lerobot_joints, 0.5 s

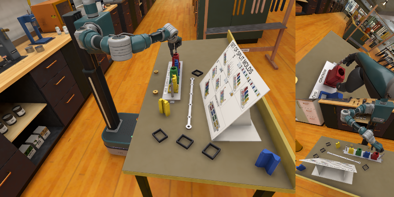R joints 93 36 -98 96 120 -43 -40, 524 53 994, 1 18 -98, 7 98 18, 63, tips 15 8 125, 24 85 125, 6 86 126, -10 41 66, -22 40 58. Torso joints 691. Base. Camera 674 -1013 1481, -27 73 -62, 96 23 -14
{"j1.pos": 92.8, "j2.pos": 35.9, "j3.pos": -97.6, "j4.pos": 95.7, "j5.pos": 119.9, "j6.pos": -43.1, "j7.pos": -40.0, "grip.pos": 65, "thumb_x.pos": 15.0, "thumb_y.pos": 8.0, "thumb_z.pos": 124.6, "index_x.pos": 23.7, "index_y.pos": 85.4, "index_z.pos": 125.4, "middle_x.pos": 6.5, "middle_y.pos": 85.8, "middle_z.pos": 125.5, "ring_x.pos": -10.0, "ring_y.pos": 40.5, "ring_z.pos": 65.5, "little_x.pos": -21.8, "little_y.pos": 39.7, "little_z.pos": 57.9, "t1.pos": 691.1, "forward.pos": 0.0, "left.pos": 0.0, "turn_left.pos": 0.0}

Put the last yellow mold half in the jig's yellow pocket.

{"j1.pos": 111.1, "j2.pos": 53.3, "j3.pos": -113.9, "j4.pos": 112.7, "j5.pos": 96.0, "j6.pos": -34.8, "j7.pos": 4.4, "grip.pos": 65, "thumb_x.pos": 15.0, "thumb_y.pos": 8.2, "thumb_z.pos": 124.6, "index_x.pos": 23.7, "index_y.pos": 85.5, "index_z.pos": 125.4, "middle_x.pos": 6.4, "middle_y.pos": 86.4, "middle_z.pos": 125.5, "ring_x.pos": -10.0, "ring_y.pos": 40.3, "ring_z.pos": 65.1, "little_x.pos": -20.9, "little_y.pos": 38.7, "little_z.pos": 59.9, "t1.pos": 691.6, "forward.pos": 0.0, "left.pos": -0.2, "turn_left.pos": 0.0}
